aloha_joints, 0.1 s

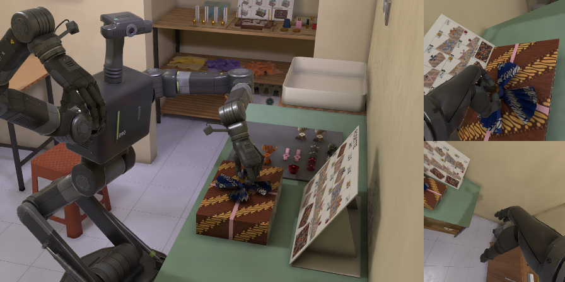R joints 19 125 29 73 120 -96 1, 353 -485 481, 0 0 -100, 100 0 0, 96, tips 15 -12 123, 21 106 124, 4 106 125, -13 107 122, -28 104 102. L joints 102 26 -90 99 67 -65 48, 547 1 100, 0 0 -100, -87 50 0, 7, tips 17 -31 106, 18 -62 108, 7 -44 68, -10 -41 61, -21 -40 55. Torso joints 196. Base. Camera 1149 -1321 977, -43 78 -45, 87 49 1
[1.781, 0.458, -1.567, 1.725, 1.167, -1.136, 0.845, 0.07, 0.017, -0.031, 0.106, 0.018, -0.062, 0.108, 0.007, -0.044, 0.068, -0.010, -0.041, 0.061, -0.021, -0.040, 0.055, 0.325, 2.181, 0.498, 1.273, 2.098, -1.678, 0.019, 1.00, 0.015, -0.012, 0.123, 0.021, 0.106, 0.124, 0.004, 0.106, 0.125, -0.013, 0.107, 0.122, -0.028, 0.104, 0.102, 0.196, 0.000, 0.000, 0.000]

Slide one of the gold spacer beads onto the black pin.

[1.759, 0.458, -1.576, 1.727, 1.139, -1.122, 0.857, 0.05, 0.017, -0.033, 0.105, 0.018, -0.059, 0.107, 0.007, -0.044, 0.068, -0.010, -0.041, 0.061, -0.022, -0.040, 0.054, 0.325, 2.180, 0.497, 1.274, 2.098, -1.679, 0.019, 1.00, 0.015, -0.012, 0.123, 0.021, 0.106, 0.124, 0.004, 0.106, 0.125, -0.013, 0.107, 0.122, -0.028, 0.104, 0.102, 0.196, 0.000, 0.000, 0.000]
